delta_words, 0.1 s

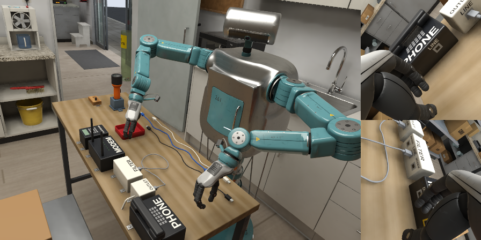R -156 587 969, -12 99 -1, -14 -3 -99, 40, tips 15 19 124, 21 74 125, 4 74 126. L 142 593 607, 5 100 -8, 81 1 58, 24, tips 15 -27 124, 21 -66 126, 4 -66 125. Base. Camera 1520, 5 46 89, 99 -10 0

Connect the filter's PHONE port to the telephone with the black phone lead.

R left 26 down 2 away 46 cw 15 close 1t500500500i500501500m500500500 L right 0t500500500i500500500m500500501 B500500500
